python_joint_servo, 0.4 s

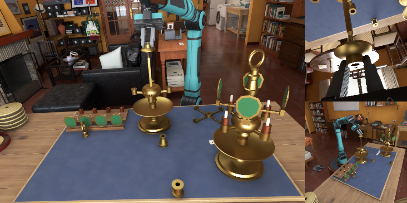R joints 15 -9 86 18 62 -26, 680 -98 1238, 69 10 -71, -15 99 0, 23. Base. Camera 1421 155 1405, -83 -28 -47, -28 96 -8
arm.servo_j([0.255, -0.156, 1.504, 0.315, 1.076, -0.448])
arm.gripper.move(0.023)
base.move(0.000, 0.000, 0.000)

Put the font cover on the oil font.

arm.servo_j([0.254, -0.166, 1.560, 0.323, 1.033, -0.463])
arm.gripper.move(0.000)
